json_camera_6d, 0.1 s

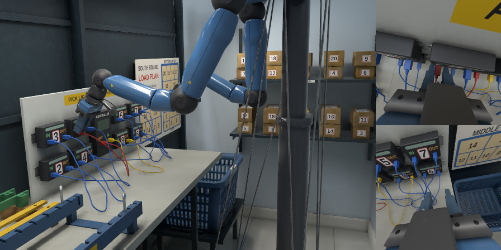R -89 -100 1861, -65 67 36, 33 -18 93, 34. L -416 16 1418, -47 82 33, 33 -18 93, 22. Base. Camera 495, -3 -98 -19
{"right": {"position": [-0.089, -0.100, 1.861], "rotation": [-0.687, -0.719, 0.104, 0.332, -0.183, 0.925], "gripper": 0.034}, "left": {"position": [-0.416, 0.016, 1.418], "rotation": [-0.820, -0.540, 0.190, 0.333, -0.181, 0.925], "gripper": 0.022}, "base": [0.000, 0.000, 0.000]}

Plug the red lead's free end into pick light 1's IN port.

{"right": {"position": [-0.090, -0.100, 1.861], "rotation": [-0.687, -0.719, 0.104, 0.332, -0.183, 0.925], "gripper": 0.034}, "left": {"position": [-0.412, 0.016, 1.416], "rotation": [-0.820, -0.540, 0.190, 0.333, -0.181, 0.925], "gripper": 0.022}, "base": [0.000, 0.000, 0.000]}
